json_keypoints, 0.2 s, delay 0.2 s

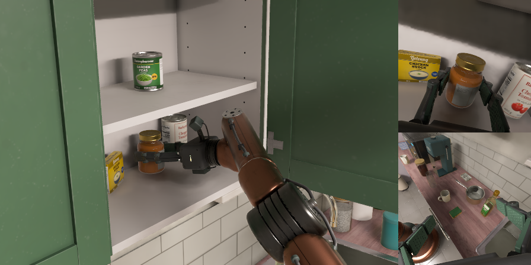R 528 -340 1392, 37 69 -63, 93 -28 24, 138. L 888 174 1597, 91 39 -16, 40 -92 0, 64. Camera -162 792 2026, 77 -57 -30, -60 -80 -2
{"right": {"points": [483.8, -422.2, 1467.6, 454.1, -317.9, 1373.4, 601.1, -361.4, 1411.4]}, "left": {"points": [779.0, 126.2, 1615.8, 904.5, 134.8, 1597.1, 870.9, 212.2, 1597.3]}}

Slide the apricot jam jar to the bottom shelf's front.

{"right": {"points": [483.2, -422.1, 1467.8, 453.6, -317.8, 1373.5, 600.6, -361.3, 1411.6]}, "left": {"points": [777.6, 125.3, 1618.3, 900.3, 140.4, 1599.8, 872.2, 204.8, 1599.9]}}
